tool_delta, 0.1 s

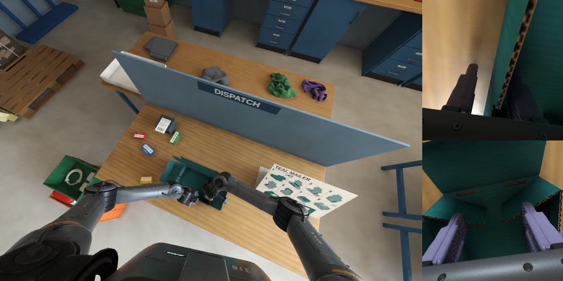R 3 929 22, 1 100 0, -41 0 -91, 74. L -106 994 -20, 16 98 -8, 41 1 91, 40. Base. Head 10 69. Camera 1814, 0 93 36, 100 0 0

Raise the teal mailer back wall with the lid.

R500501506500500500499 L500499471500500500520 B500500500
